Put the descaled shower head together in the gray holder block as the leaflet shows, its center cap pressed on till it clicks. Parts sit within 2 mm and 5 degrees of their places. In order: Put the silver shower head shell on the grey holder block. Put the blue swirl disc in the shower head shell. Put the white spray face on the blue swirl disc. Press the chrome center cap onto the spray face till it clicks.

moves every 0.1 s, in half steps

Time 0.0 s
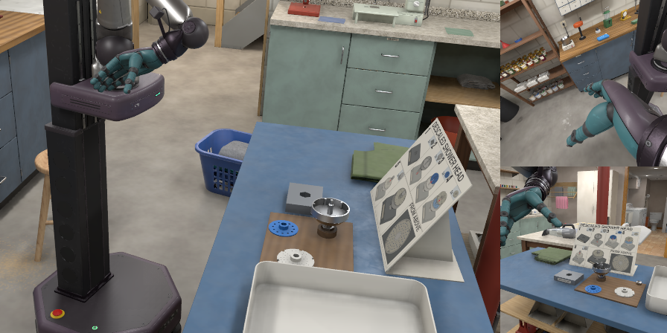C526 R422623606456560433422510561096t515488623i521606624m504606625r487607622l472604602e410548673

R499500501
B503497500
B510488500
B520477500
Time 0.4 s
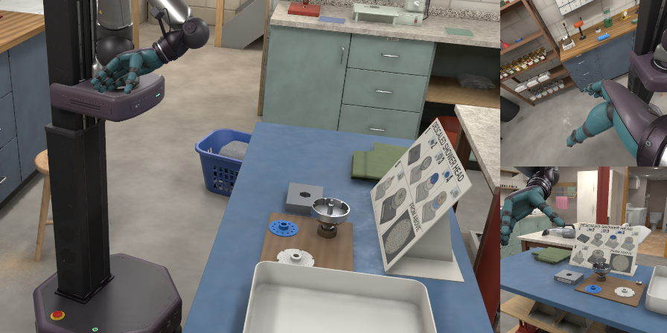C526 R423622603456559433422511561096t515488623i521606624m504606625r487607622l472604602e411548670

R500502492 B529467500
B535459500
B538455499
B538456499
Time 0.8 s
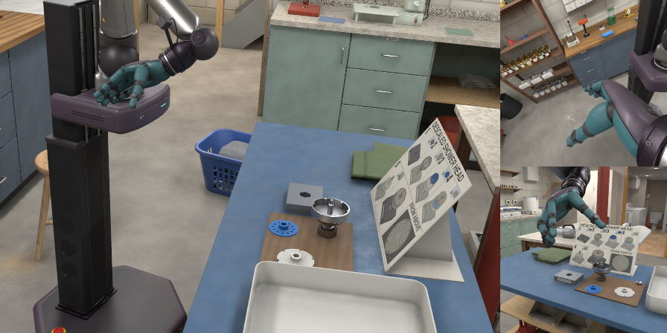C526 R431623580455560433422510561096t515488623i521606624m504606625r487607622l472604602e418548650

B535460500
B529466500
B521475500
B512487500
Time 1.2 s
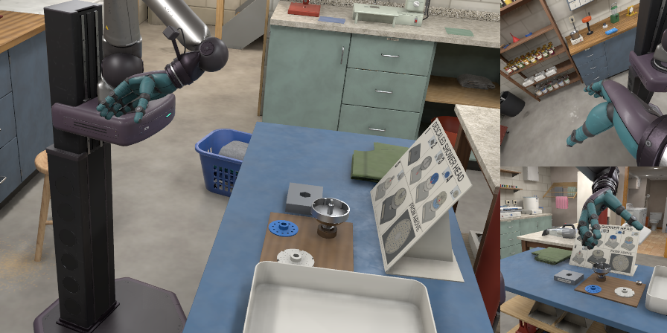C526 R436623562455560433422510561096t515488623i521606624m504606625r487607622l472604602e424548631

hold
hold
hold
hold
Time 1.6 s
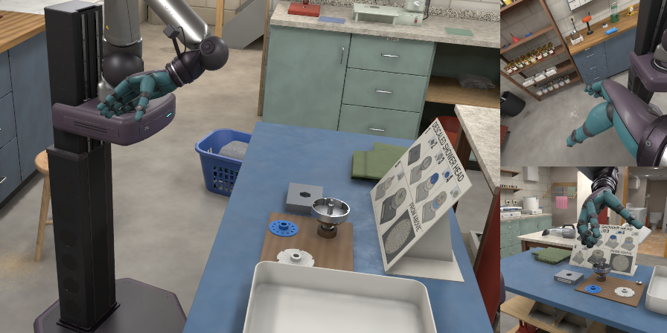C526 R436623563456560433422511561096t515488623i521606624m504606625r487607622l472604602e424548630

hold
hold
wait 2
Rt500499500i500502500
Rt500493497i500508496m500504498r500502499
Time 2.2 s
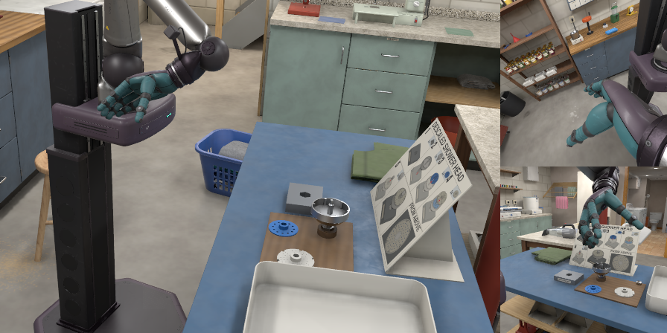C526 R436623563456560433422510561096t515488623i521606624m504606625r487607622l472604602e424548630

Rt499485492i500516491m500512493r500509495l500505497
Rt500481488i500518488m500519487r500513492l499509494
Rt499484488i500518486m500518486r500520486l498516486
Rt500490491m500512490r500514489l498516485
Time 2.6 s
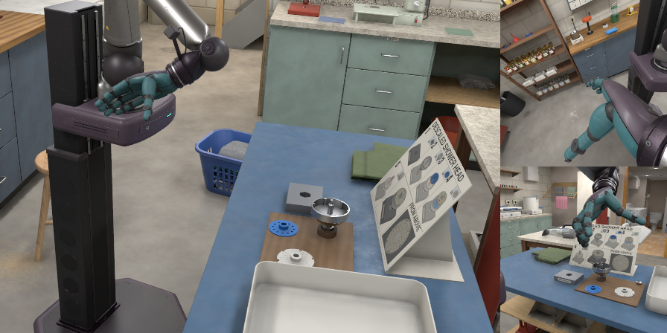C526 R436623563456560433422510561096t515468612i521624613m504625613r487621613l471613596e424548630

Ri500506494r500509492
Rt501498497
Rl499503497
R506502503500502497500t500508507i500487510m500488510r500488510l502490510
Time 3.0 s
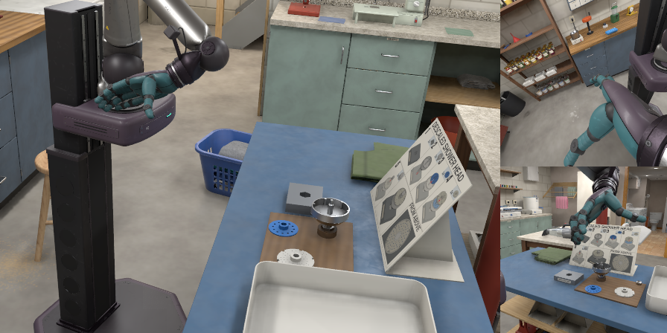C526 R436623563455560433422510561096t515463606i521630607m504630608r487630605l470624585e424548630

R520508506501506493500t500512510r500488510
R544516513501512484500i500491507m500489509r500489508
R568524520503520475500t500507505m500497502
R593532526506526466500t500502501i500496502m500498500
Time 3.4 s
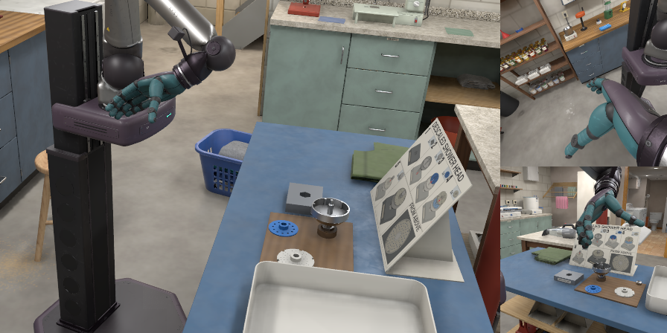C526 R442625565456563436427516566096t515475616i521618617m504618619r487617615l472614595e426549627

R612540530507532459500t500495496i500498501m500499500
R624546534506536455500t500498499m500499501
R630548537506538452500t500501500
R631548538507538451500
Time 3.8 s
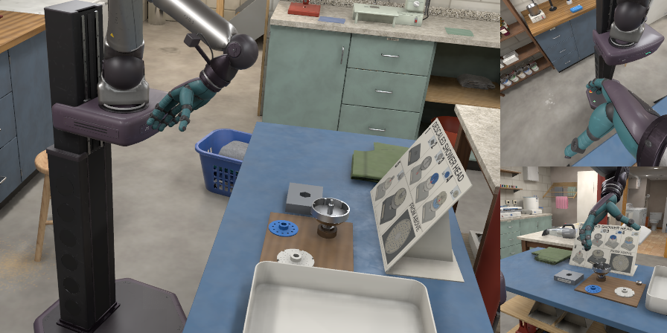C526 R462633570462575447447529579096t515475616i521616618m504617619r487617616l472614595e432554619

R631550538507538451500t500504502i500499500m500499500
R631550538507538451500t500511505i500493503m500496501e521530459
R633550540507538451500t500500501i500501500m500501500
R631550538509538449500t500498499m500501500
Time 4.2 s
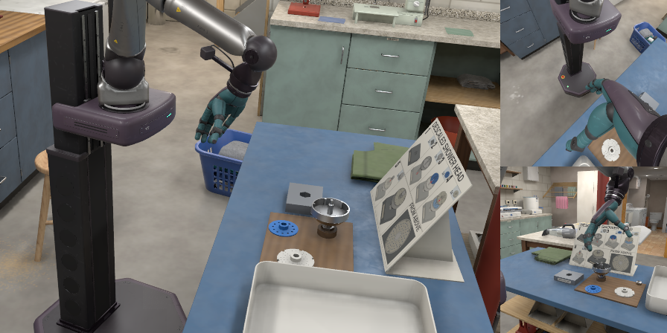C526 R485642577473586457475536590096t515482619i521612620m504615620r487617616l472614595e436559613

R631550538509540449500
R631550538507540448500
R631550538506540449500
R630550540506538449500
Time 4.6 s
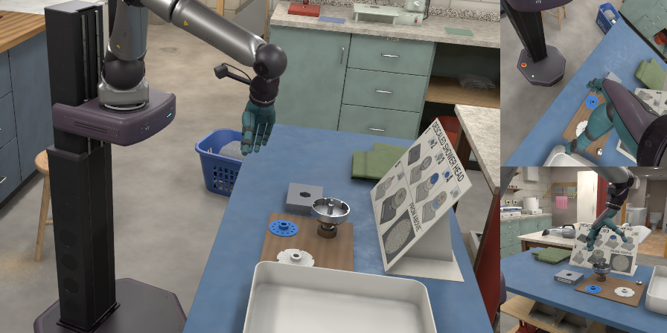C526 R508651584490593465507535593096t515478617i521616618m504616620r487617616l472614595e439563608

R630552540506538449500
R630552540506538449500
R631552541506538449500
R629552541507538448500
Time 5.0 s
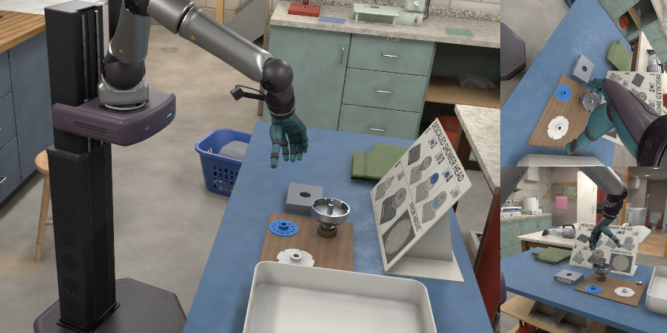C526 R531660590509595469536526590096t515478617i521616618m504616620r487617616l472614595e443567604

R627552540507538448500
R617554538506538449500
R605552534504538451500
R583556530504532459500
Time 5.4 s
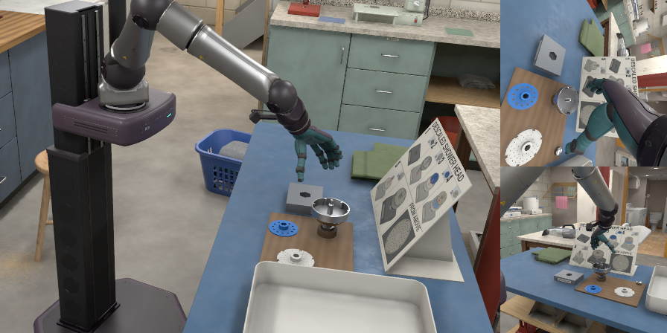C526 R552669597528591469560509579096t515478617i521616618m504616620r487617616l472614595e448574600

R568560523503520472500
R548562517
R528558509
R511544506
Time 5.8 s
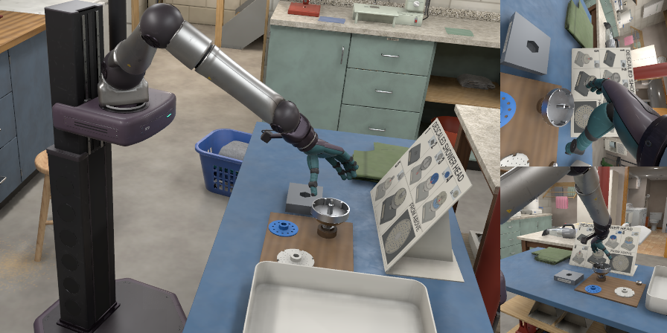C526 R562679600536588467567500574096t515478617i521616618m504616620r487617616l472614595e454583596

R501528501
R499516501499500499500
R497508500
R497506500
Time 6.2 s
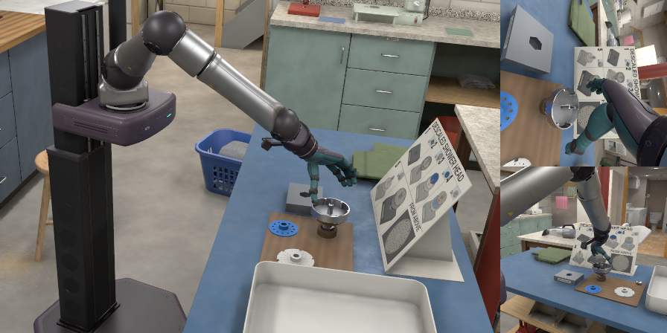C526 R563683600536587467568500574096t515478617i521616618m504616620r487617616l472614595e455586595

hold
hold
R499498501
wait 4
R497498503
hold
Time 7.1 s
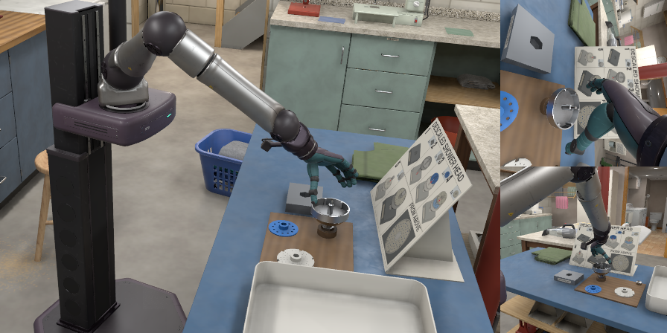C526 R563683600536587467568500574096t515478617i521616618m504616620r487617616l472614595e455586595

hold
R496498501
hold
hold
hold
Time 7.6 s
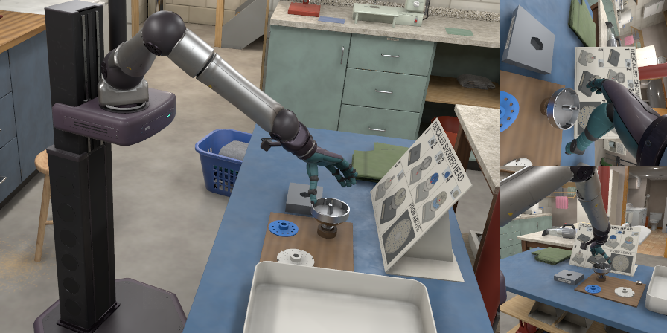C526 R562683600536587467568500574096t515478617i521616618m504616620r487617616l472614595e455586595

R501512504
R504528507500498500500
R506542508
R503546506
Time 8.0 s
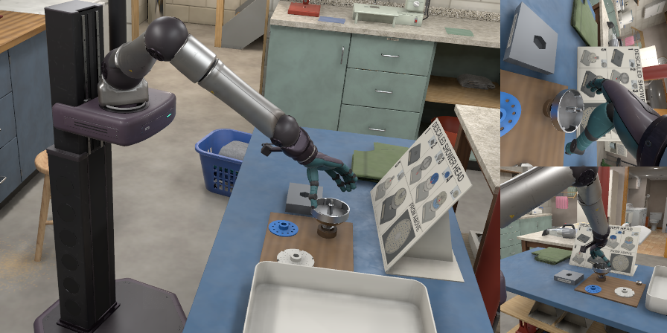C526 R563688601536587467567500574096t515478617i521616618m504616620r487617616l472614595e456589594

R500544503
R499538501
R499526501
hold
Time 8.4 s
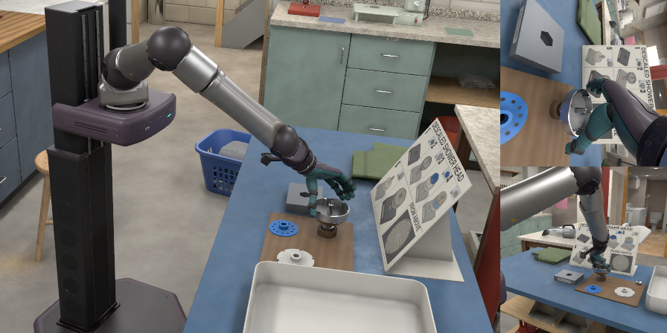C526 R563694601536587467567500574096t515478617i521616618m504616620r487617616l472614595e458594592

hold
Rt500505503i500493504m500494504r500495504l500495504
Rt500511506i500487507m500488506r500489506l500490508
Ri500487506m500488504r500488505l500490507
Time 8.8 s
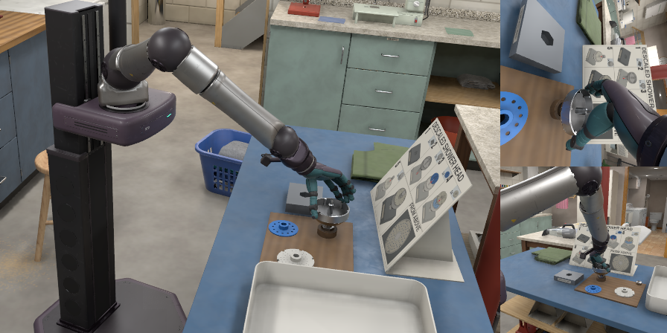C526 R564695601536587467567500574096t515485622i521607623m504607624r487609620l472606601e458594592

Rt500509504i500487503m500488502r500488502l500491506
Ri500499500m500499500r500494501l500496503
Rt500507502i500501500m500500501
R497496500t501508502
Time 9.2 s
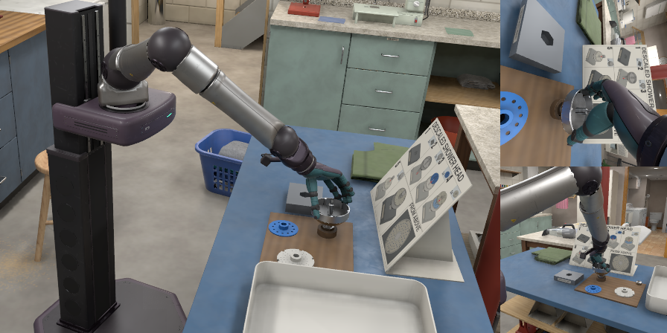C526 R563694601536587467567500574096t515490624i521605624m504603625r487601622l472600605e458594592

R499484501t501511503i500492503m500494501r500495500l500497502
R499470501i499490503m500493500
R499458501t499511503i499489503
R499456501t499515503
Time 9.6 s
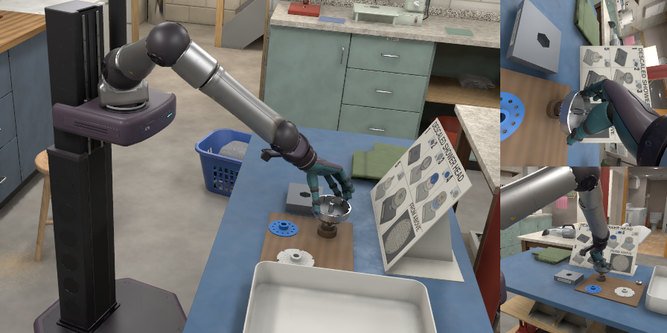C526 R563690601536587467567500574088t515495625i521598627m504598626r488596622l472595607e457591593

R499466501t499516503m500495500
Rt500510501i500497500m500496500r500501500l500502499
Rt500507501i500497500
Rt500490498i501504498m500501500
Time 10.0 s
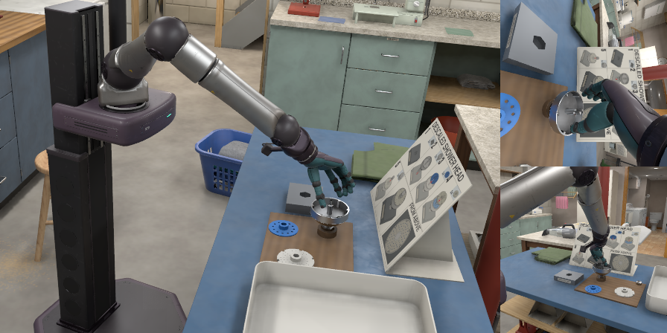C526 R563687601536587467567500574070t515508627i520592627m504594626r487597622l472595607e457589594

Rt500500499i500501500m500499500
Rt500490497i500504498m500503499
Rt500501500i500498500m500499500
Rt501511501i500492500m500496500
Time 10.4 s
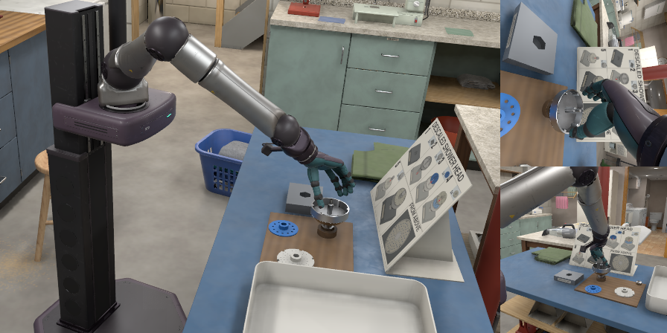C526 R563687601536587467567500574077t515502626i521594626m504595625r487597622l473596607e457589594

Rt500496499i500502499m500501500
Ri500505499
Rm500504500
R499496501t500491499i500507500m500507500r500506500l500506497
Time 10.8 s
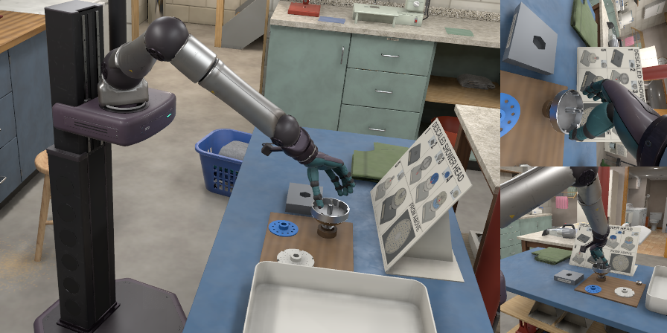C526 R563687601536587467567500574084t515498625i521597625m504597625r487597622l472596607e457589594

R499484501t501484496i500517495m500518496r500517496l500512493
R499470501t501482493i500517493m500517495r500518494l499516490
R497452500t500486494m500512495
R497444500t500494496i500505497
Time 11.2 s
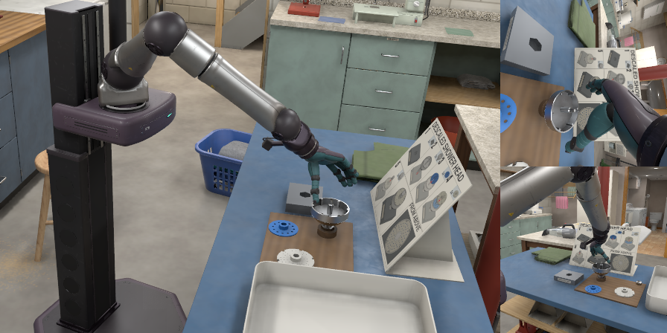C526 R564682601537587467567500574096t515478618i521615619m504615620r487616616l472612597e456586595

R497456500l500503498
R500478500
R500504500
R500520500
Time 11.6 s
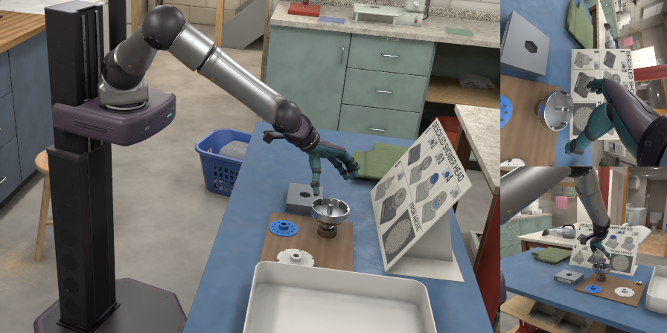C526 R564679601536587467567500574096t516478617i521616619m504616620r487617616l472613596e455583596

R497524500
R497518500
R497510500
R497506500
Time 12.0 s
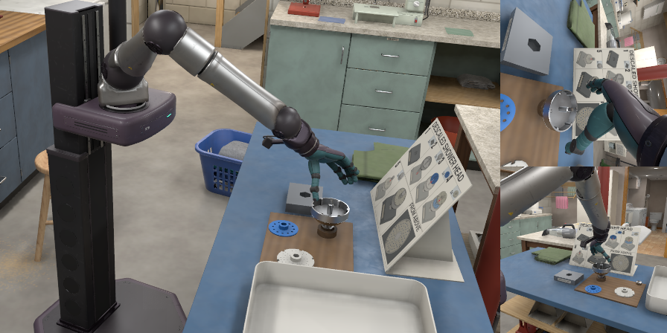C526 R564682601536587467567500574096t516478617i521616619m504616620r487617616l472613596e455585595

hold
hold
hold
hold
R499510501
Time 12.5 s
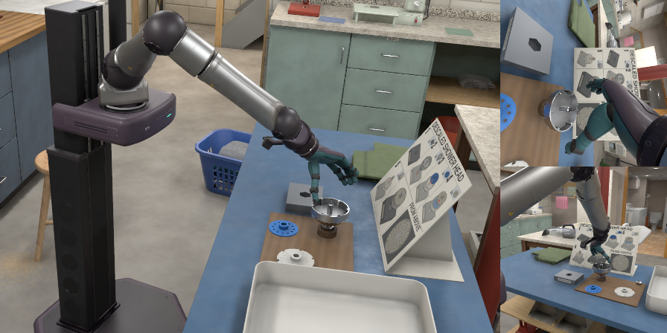C526 R563682601536587467567500574096t516478617i521616619m504616620r487617616l472613596e455586595

R497522503
R497534503
R497540503
R499540501
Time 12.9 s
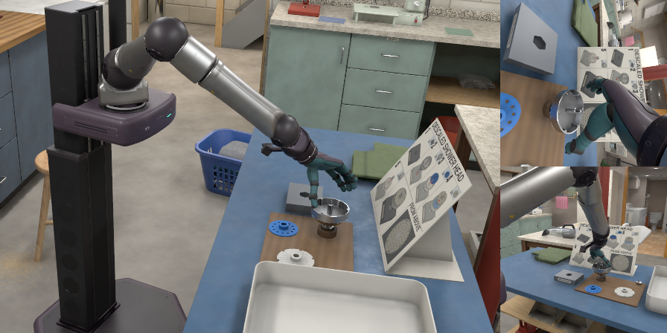C526 R563688601536587467567500574096t516478617i521616619m504616620r487617616l472613596e457589594

R499540501
R499534501
R499530501
R499518501
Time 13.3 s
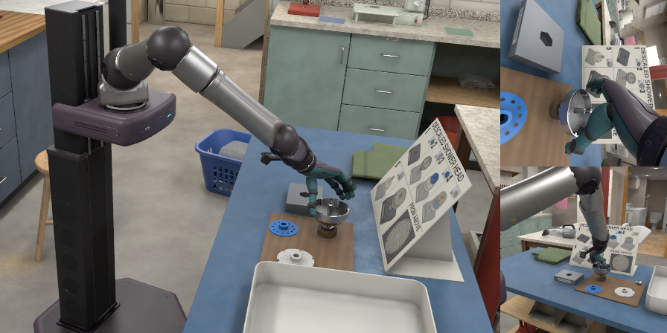C526 R563694601536587467567500574096t516478617i521616619m504616620r487617616l472613596e458593592

hold
hold
Rt500504503i500492505m500494504r500494504l500491507
R497498500t499511506i500487507m500488506r500488506l500485509
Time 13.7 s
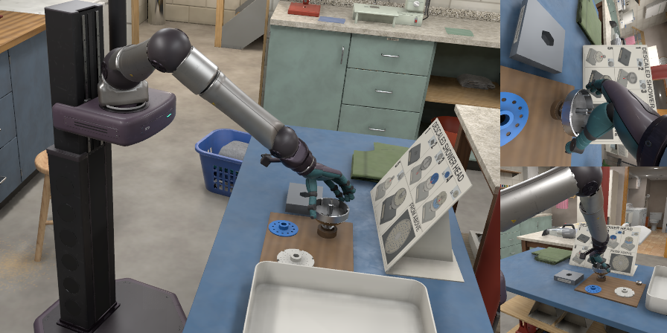C526 R563695601536587467567500574096t515480619i521612621m504613622r487613618l472606601e458594591

Ri500484506m500488505r500487505
Rt500512504i500488503m500488502r500488502
Rt500503501i500501500m500502500r500497500l499505498
Rt501515503i500497501m500501500
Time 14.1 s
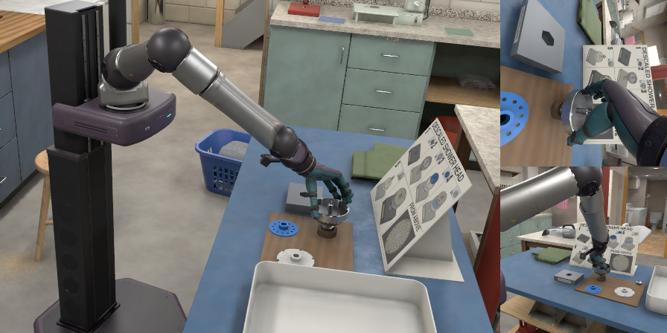C526 R563695601536587467567500574096t515489623i521604625m504604625r487601622l472598606e458594591

Rt501528503i499487503m500497500
Rt501534502i499480504m500492500
R499496501t501531502i499478504m500493501
R499484501t501535501i499472503m500486500r500493500l500496502
R499470501t501534501
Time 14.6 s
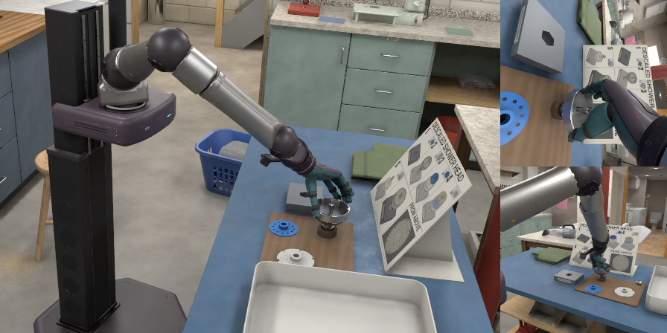C526 R563694601536587467567500574094t514494624i521603625m504603625r487600621l472599605e458594592

R500458500i499474503
R499456501i499475503m501488501
R499466501
Rt501534502i499476503
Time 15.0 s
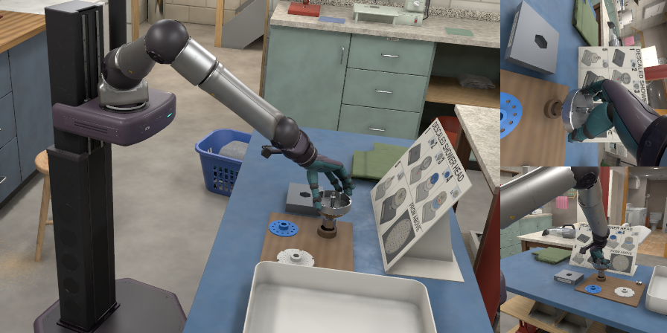C526 R563688601536587467567500574093t515494624i522602625m504602625r487596621l472596606e457590593

Rt501533502
Rt501533502
hold
hold
R496482507500496500500
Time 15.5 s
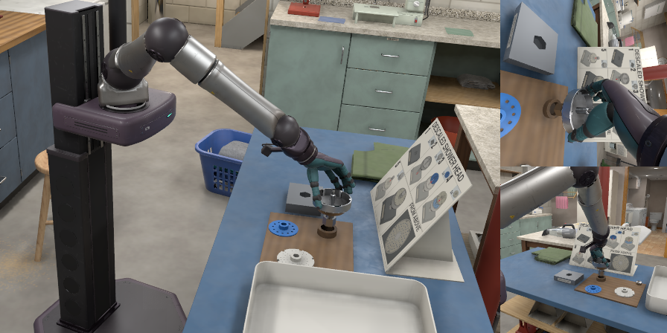C526 R563687601536587467567500574093t515494624i522602625m504602625r487596621l472596606e457589593

R493466516500490500500
R487450535501482499500
R479444558501474499500
R470444581500466500500
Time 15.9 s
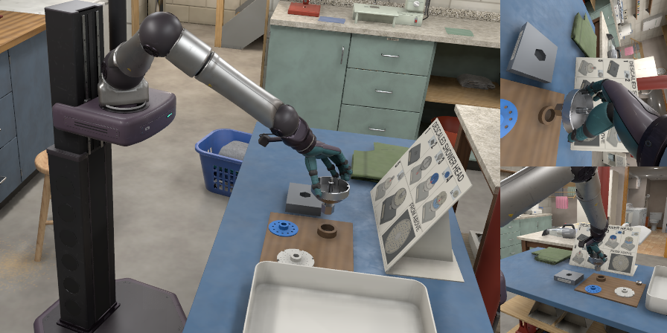C526 R561680608540587472558499581093t515494624i522602625m504602625r487596621l472596607e453586593

R466452599500460500500
R460464613501458501500
R460472622501458501500
R460482619501460501500e501490507
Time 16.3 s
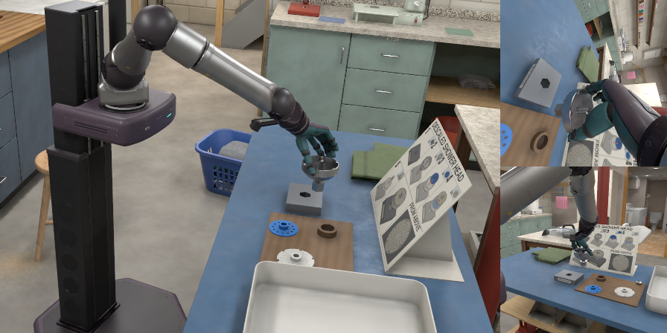C526 R555674627545587482537500593093t515494625i522602625m504602626r487596621l472596607e450583594

R463490607501462501500e508498506
R470506583501472501500e513506501
R479522561503482500500t501531502e517514500
R487538535e520522494
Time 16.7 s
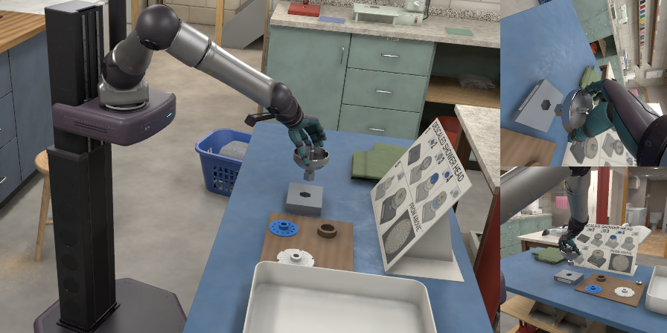C526 R551676641547588490523499597093t515494625i522602625m504602626r487596621l472596607e452583595

R494546517e520528492
R497542506500500500500e516528490
R499530501
R497518500
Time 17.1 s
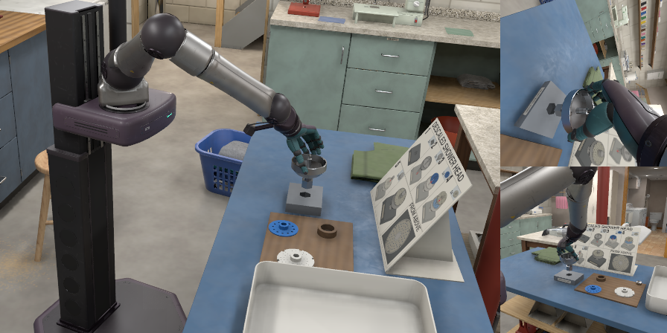C526 R551682642547588490522499598092t515494625i522601625m504601626r487596621l472596607e454587594

R497512500
R497508500
R497506500
hold
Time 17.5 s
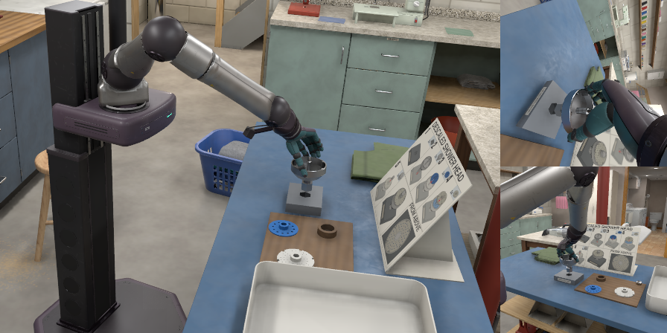C526 R551684642547588490522499598092t515494625i522601625m504601626r487596621l472596607e455588593

Rt500532502i498476502
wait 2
R499508501500502503500
R499518501503502506500
R500524503503502506500t500530502m501489500
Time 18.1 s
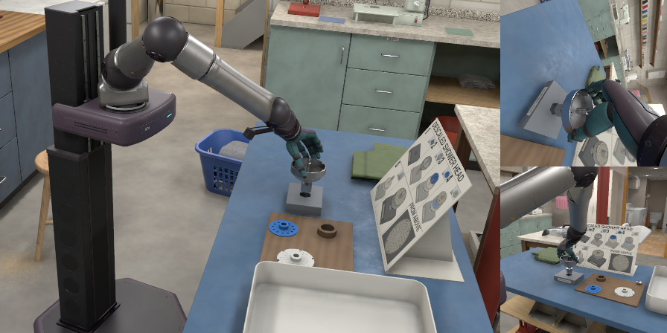C526 R551686642546588490523499597092t515494625i522601625m504601626r487596621l472596607e456589593

R499524501
R499522501
R497522500
R497520500t499529502i498478502
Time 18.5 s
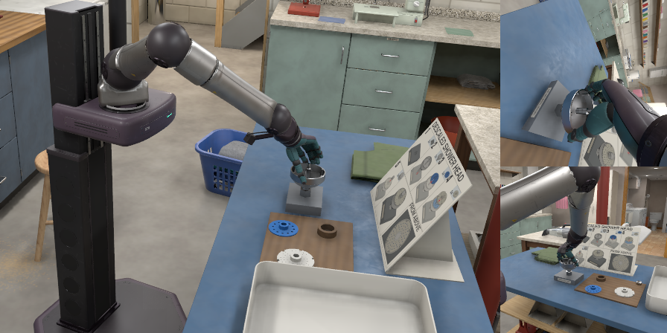C526 R551690642544589491523499597092t515494624i522601625m504601626r487596621l472596607e458592592

R497518500
R497512500
hold
Rt499527502m501490500
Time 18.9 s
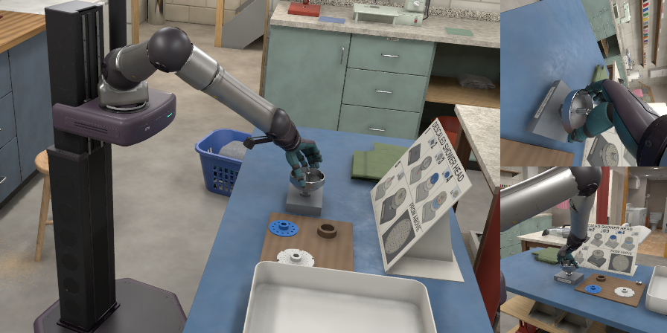C526 R551693642544589491523498597092t515494624i521601625m504601626r487596621l472596607e458594592

Ri498478503
hold
Rt500526503
R500500500t500513502i499489502m501495500
Rt500501500i500499500m501500500
Rt500499500i500502500m500502500r500502500l500502499
Rt500498499i500504499m500504500r500505500l500504498
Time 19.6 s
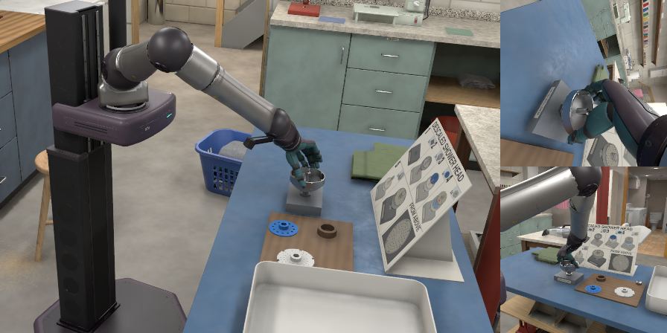C526 R551693642544589491523498597096t514491624i521603625m504603625r487596621l472597606e459594592

Rt500494498i500509497m500510497r500516497l500511493
Rt501490495i500510495m500510496r500515497
R497498500t501492496i500506496m500505497l500508495
Ri500503498m500501499
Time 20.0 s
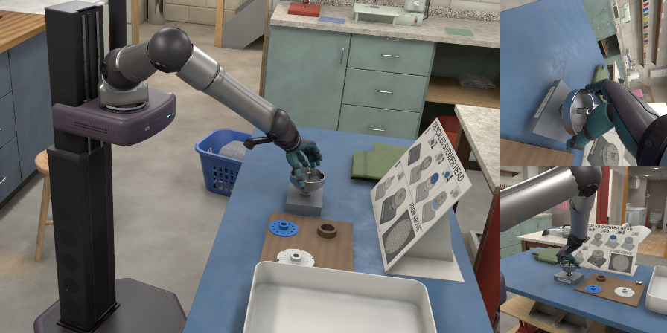C526 R551693642544589491523499597096t515482620i521611622m504613622r487612619l473605602e459594592

hold
Rt500500501
hold
Rt500501500i500504498
